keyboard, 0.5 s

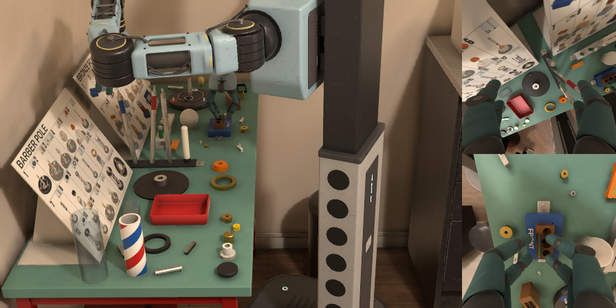R -67 845 1879, -4 100 0, -100 -4 4, 20, tips 19 -18 131, 19 18 131, -19 18 131, -19 -18 131. L -320 624 1623, 0 100 0, 54 0 84, 112, tips 19 66 131, 19 -66 131, -19 -66 131, -19 66 131. Base. Camera 906, -2 47 88, 100 5 0

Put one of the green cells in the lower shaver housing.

R> r10
